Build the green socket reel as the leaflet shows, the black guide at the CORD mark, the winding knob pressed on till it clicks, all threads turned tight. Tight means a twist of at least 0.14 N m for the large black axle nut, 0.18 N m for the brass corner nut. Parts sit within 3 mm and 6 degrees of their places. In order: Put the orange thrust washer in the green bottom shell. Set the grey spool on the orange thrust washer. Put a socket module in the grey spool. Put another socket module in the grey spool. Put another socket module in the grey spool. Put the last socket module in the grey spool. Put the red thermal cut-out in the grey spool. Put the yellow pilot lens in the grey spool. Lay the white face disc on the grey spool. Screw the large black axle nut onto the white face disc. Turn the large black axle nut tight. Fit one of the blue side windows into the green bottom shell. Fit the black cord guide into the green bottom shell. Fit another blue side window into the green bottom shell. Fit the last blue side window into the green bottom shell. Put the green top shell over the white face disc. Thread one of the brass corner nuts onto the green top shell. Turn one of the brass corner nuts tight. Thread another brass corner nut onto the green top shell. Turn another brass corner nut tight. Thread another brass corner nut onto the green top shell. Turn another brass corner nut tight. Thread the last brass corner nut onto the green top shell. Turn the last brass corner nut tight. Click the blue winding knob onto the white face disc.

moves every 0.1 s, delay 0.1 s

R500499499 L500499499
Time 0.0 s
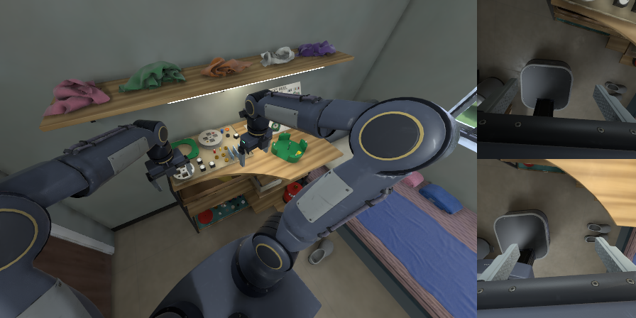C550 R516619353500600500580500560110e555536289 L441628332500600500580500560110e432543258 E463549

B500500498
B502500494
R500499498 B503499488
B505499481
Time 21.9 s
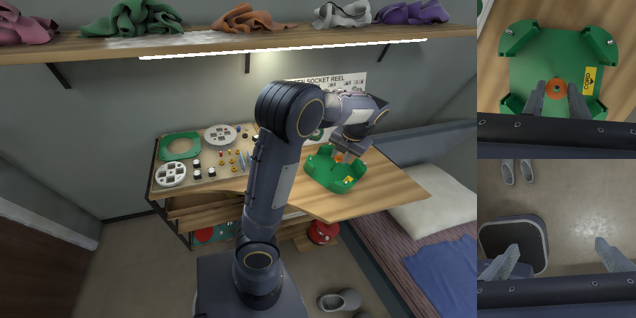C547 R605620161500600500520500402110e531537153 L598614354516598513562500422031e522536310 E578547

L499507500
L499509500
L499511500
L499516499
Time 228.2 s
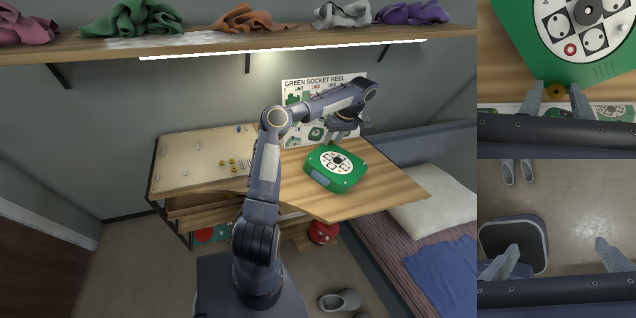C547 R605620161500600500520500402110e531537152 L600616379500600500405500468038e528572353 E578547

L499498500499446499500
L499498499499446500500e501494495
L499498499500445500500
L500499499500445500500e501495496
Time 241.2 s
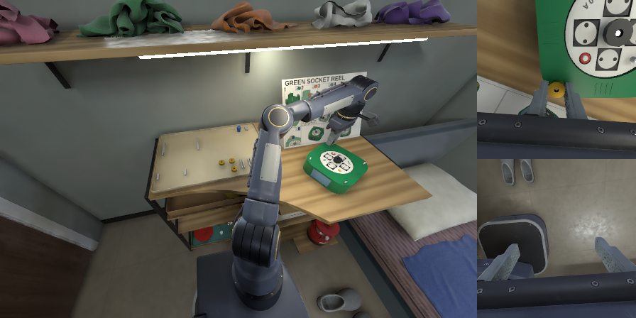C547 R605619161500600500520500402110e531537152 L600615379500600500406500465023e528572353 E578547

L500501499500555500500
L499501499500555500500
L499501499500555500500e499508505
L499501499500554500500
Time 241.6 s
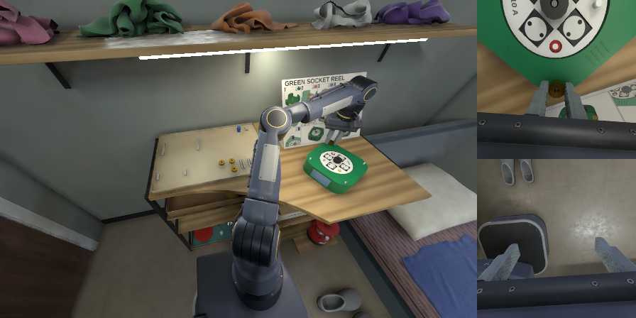C547 R605620161500600500520500402110e531537152 L600615379500600500409500542023e528575355 E578547

L499501499501550500500
L499501499501533500500
L499501499500513500500
hold
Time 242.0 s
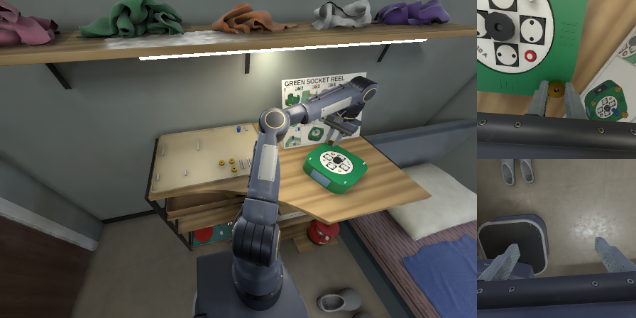C547 R605620161500600500520500402110e531537152 L601616379501600500439500580023e528576355 E578547

hold
L499501499500500500515
hold
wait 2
L499501499500499500500
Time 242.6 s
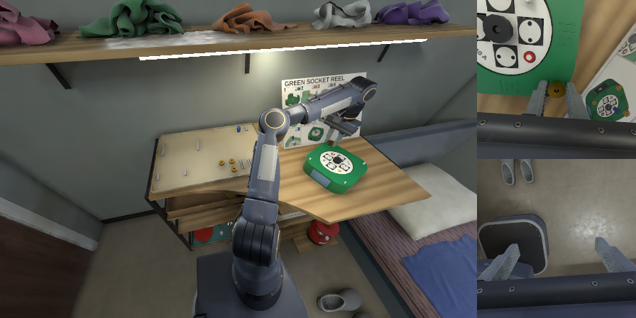C547 R605620161500600500520500402110e531537152 L600616379500600500440500580038e528576355 E578547

hold
L499499499500496500500
L499498499500478500500e501501500
L500498499500458500500
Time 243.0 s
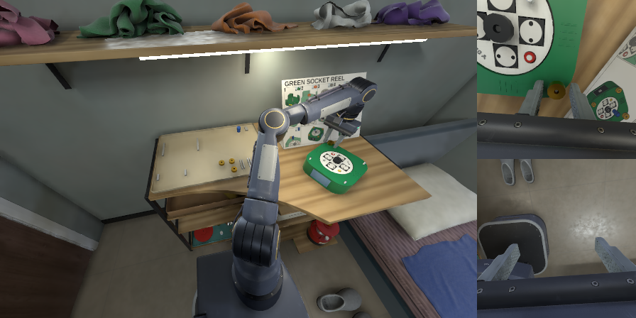C547 R605620161500600500520500402110e531537152 L600616379500600500430500572038e528576355 E578547

L500498500500448500500
L499498500500446500500
L499498499500445499500e499495497
L499498499500445499500
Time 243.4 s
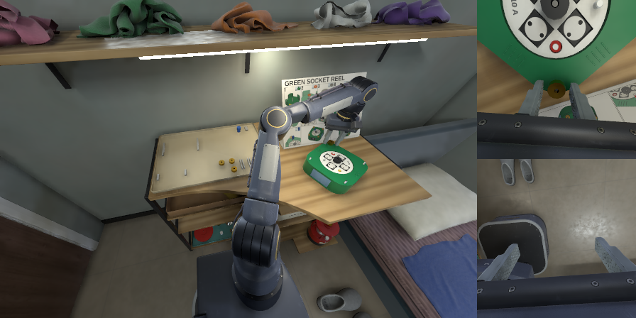C547 R605619161500600500520500402110e531537152 L600615379500600500400500503038e528573354 E578547

L499499499500446500500
L499498500500445500500
L500499499500445500500e501495497
L499499499499446499500
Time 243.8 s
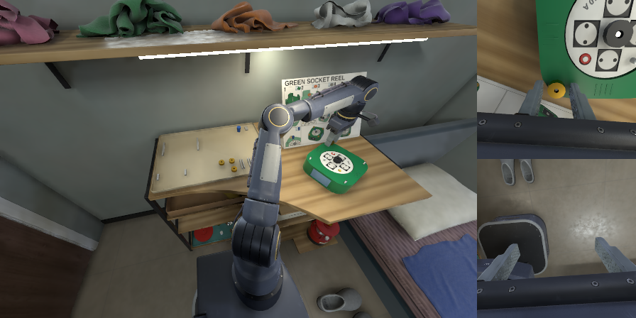C547 R605619161500600500520500402110e531537152 L600615379500600500421500439038e528571352 E578547

L499500500499445499500
L499499500500446500500e501494496
L500499499500446500500
L500499499500445500500
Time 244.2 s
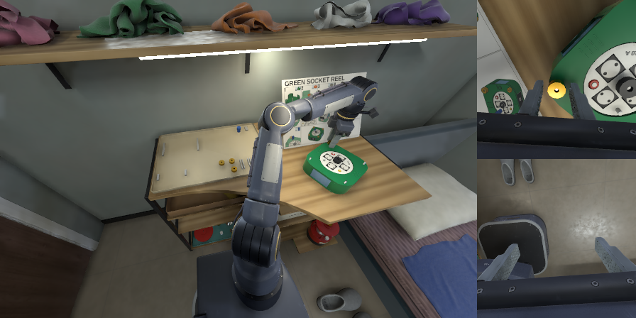C547 R605620161500600500520500402110e531537152 L600616379500600500496500400038e528568350 E578547

L499499499500445500500e502495495
L499498499499446500500
L499499500499446499500
L499499500500445499500
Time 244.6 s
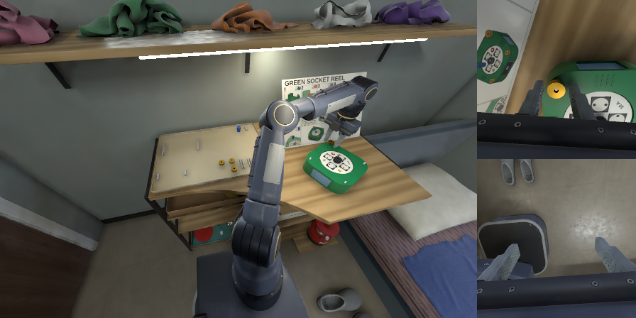C547 R605619161500600500520500402110e531537152 L600615379500600500568500426038e529565348 E578547

L499499499500445500500e501495496
L499499499500446500500
L500499499500446500500
L499499499500445500500
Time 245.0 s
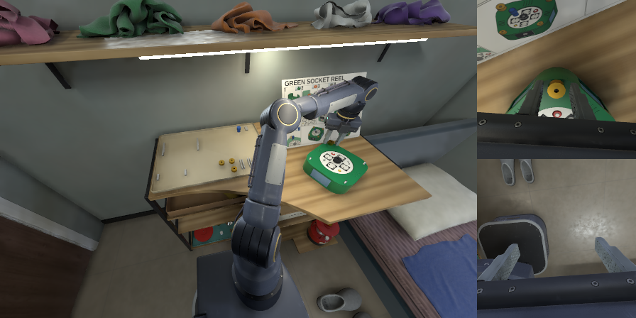C547 R605619161500600500520500402110e531537152 L600616379500600500600500496038e530562346 E578547

L499499500500445499500e501496496
L499499500500445499500
L499499500499446500500
L500498499500446500500
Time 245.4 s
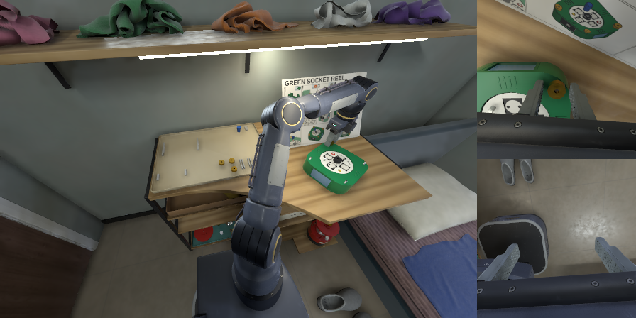C547 R605619161500600500520500402110e531537152 L600615379500600500573500568038e531560344 E578547

L500499499500445500500e502496496
L499499499500449499500
L499500500500467499500
L499499499500487500500
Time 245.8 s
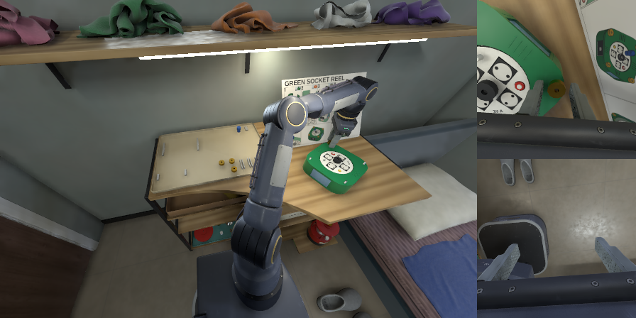C547 R605620161500600500520500402110e531537152 L600615379501600500515500599038e531559342 E578547

hold
L499499500500500500462
hold
hold
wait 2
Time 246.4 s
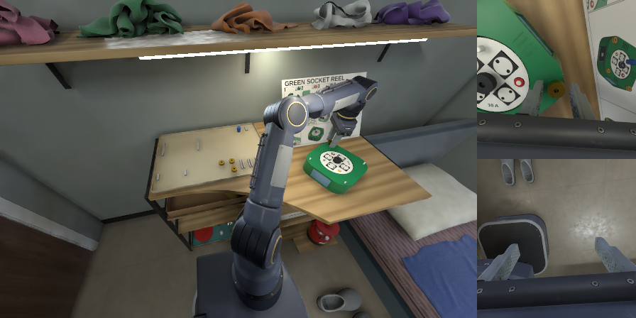C547 R605620161500600500520500402110e531537152 L600615379500600500513500599032e531559342 E578547

hold
L499499499500504500500
L499500499500522500500
L499500499500541500500
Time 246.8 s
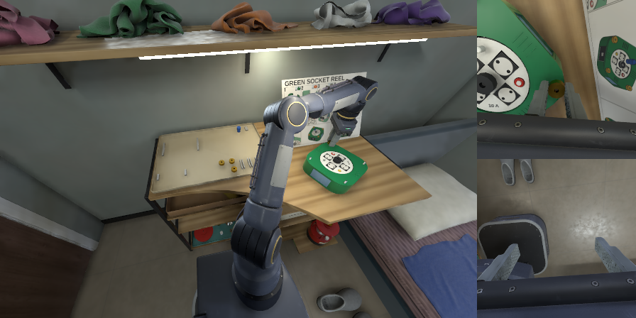C547 R605620161500600500520500402110e531537152 L600615379500600500518500598023e531559342 E578547

L499501499501553500500e497506507
L499501499501556500500
L499501499500555500500
L499502499500555500500
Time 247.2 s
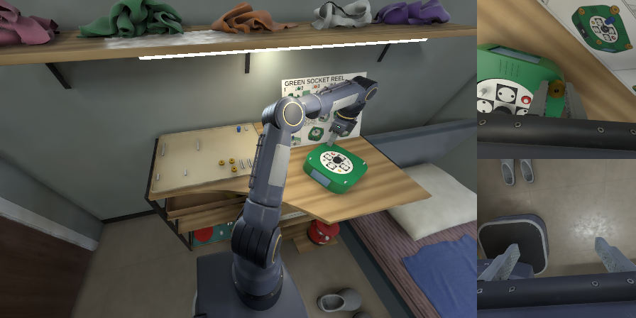C547 R605620161500600500520500402110e531537152 L600615379500600500580500560023e530561344 E578547

L499502499500555500500e497507507
L499502499500555500500
L499502499500555500500
L499502499501555500500e497507506
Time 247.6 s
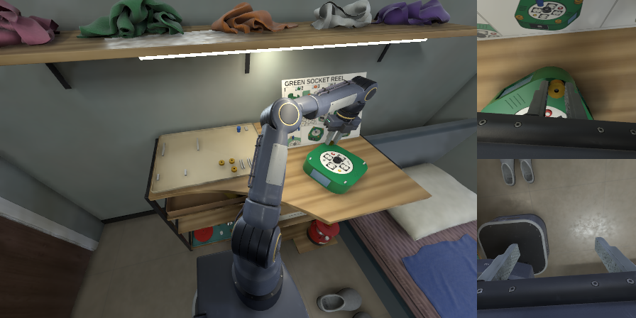C547 R605620161500600500520500402110e531537152 L600616379501600500599499487023e529563346 E578547

L499502499501556500500
L499502499500555500500
L499502499500555501500e499508506
L499502499500555501500
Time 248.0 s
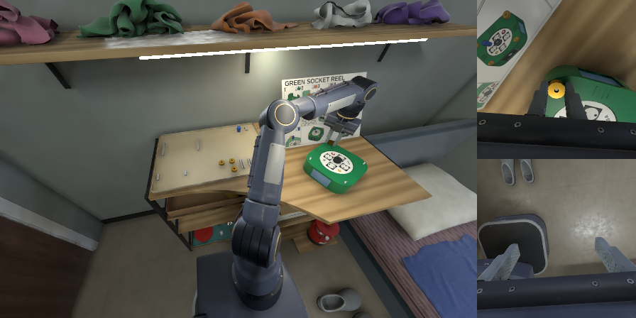C547 R605620161500600500520500402110e531537152 L600615379501600500560500420023e528566349 E578547

L499502499500555501500
L499502499500555500500e499509506
L499502499501555500500
L499502499501555500500
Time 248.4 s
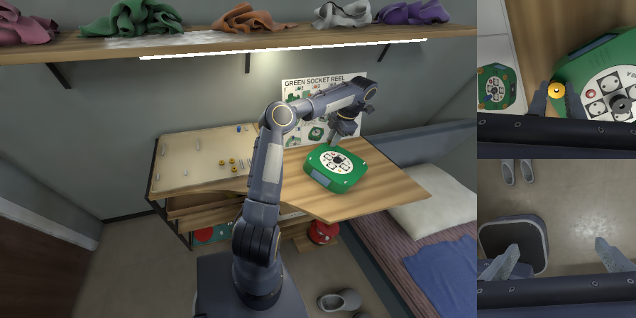C547 R605619161500600500520500402110e531537152 L600615379501600500486500401023e528569351 E578547

L499502499501554500500e500508507
L499502499500555501500
L499501499500554500500
L499501499501555500500
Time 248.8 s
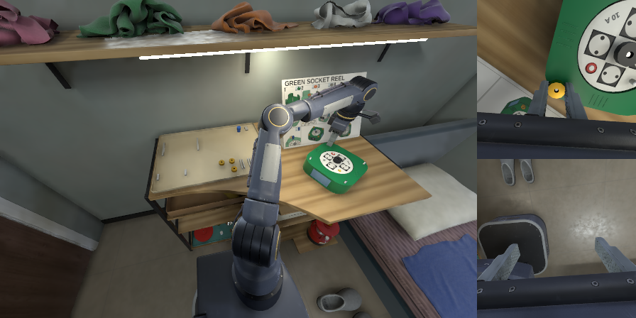C547 R605619161500600500520500402110e531537152 L600616379500600500421500439023e528571353 E578547

L499501499501556500500e500509506
L499501499501555500500
L499501499500554500500
L499501499500555500500
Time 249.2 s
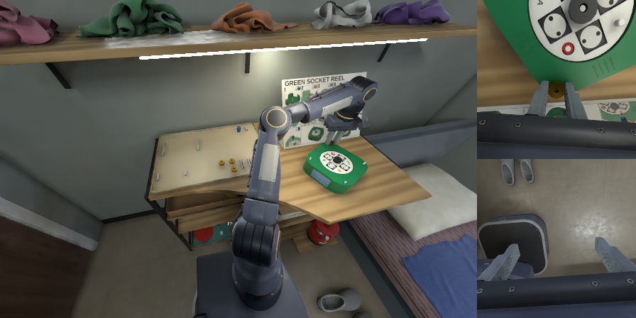C547 R605619161500600500520500402110e531537152 L600616379501600500401501514023e528574354 E578547

L499501499500554500500e501509505
L499501499500551500500
L499501499500532500500
L499501499501513500500
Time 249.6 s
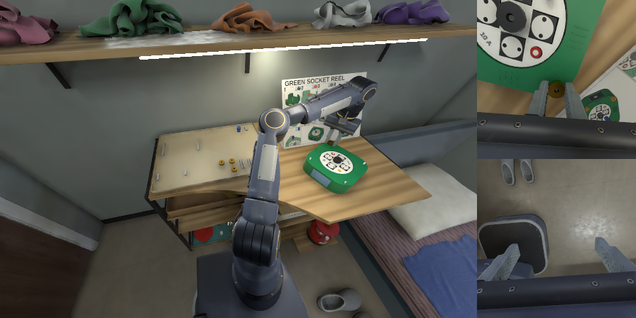C547 R605619161500600500520500402110e531537152 L600616379501600500436501576023e528577356 E578547

hold
hold
L499501499500499500515
hold
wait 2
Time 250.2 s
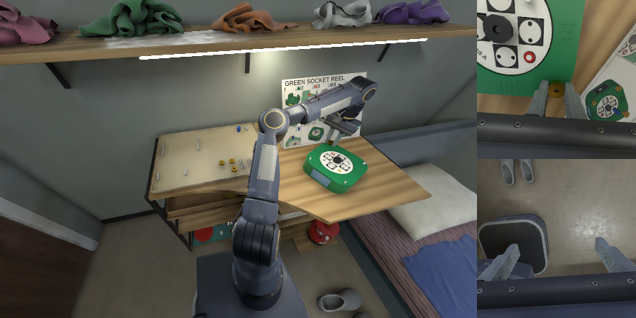C547 R605619161500600500520500402110e531537152 L600616379501600500440500580023e528576356 E578547

hold
L500499499500500500500
L500499499500496500500
L500499500500478500500
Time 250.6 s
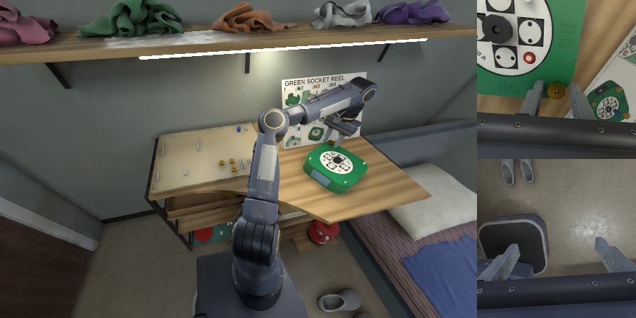C547 R605619161500600500520500402110e531537152 L600616379501600500439500579038e528577356 E578547

L499498500500458500500e501496498
L499497499500447500500
L499498499500446500500
L499498499500445499500e500494497
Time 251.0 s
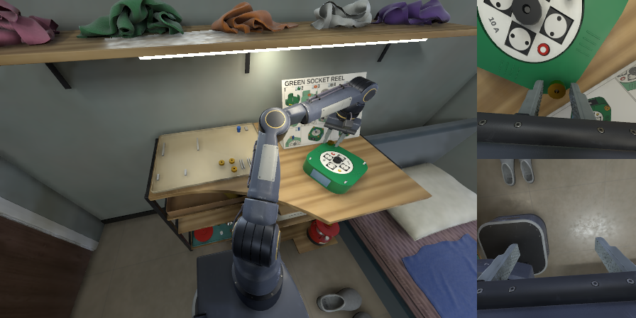C547 R605619161500600500520500402110e531537152 L600616379500600500409500542038e528575355 E578547

L499498500500445499500
L499499500499445500500
L500499499499446500500e502494496
L500499499500446500500
